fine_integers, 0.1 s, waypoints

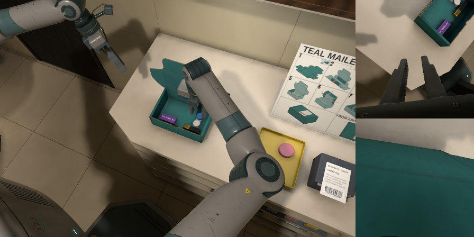R 641 -22 78, 0 0 -100, 23 -97 0, 37. L 578 280 218, 7 -34 -94, -46 -85 27, 26. Base. Camera 282 -291 934, 31 33 -89, 61 -79 -9
64061,-2173,7837,-31201,-3636,-47,3713,57827,27987,21776,27415,-6440,2179,2625,0,0,0

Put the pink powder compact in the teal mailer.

63695,-4977,11837,-31223,-3544,-14,3713,57833,28046,21744,27437,-6365,2153,2625,-2,13,7
